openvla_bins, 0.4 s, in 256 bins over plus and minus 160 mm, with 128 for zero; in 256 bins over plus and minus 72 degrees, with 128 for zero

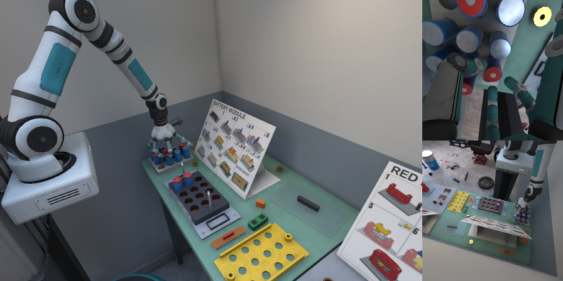R -203 55 1102, 10 87 49, -16 50 -85, 40, tips 0 -28 147, 113 -36 129, 17 23 147, -17 23 147, -109 -35 132. Base. Camera 656, -10 -87 -49

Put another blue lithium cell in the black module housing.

128 135 132 128 128 128 24 128 133 128 128 128 128 126 125 128 130 125 128 128 128 128 128 128 128
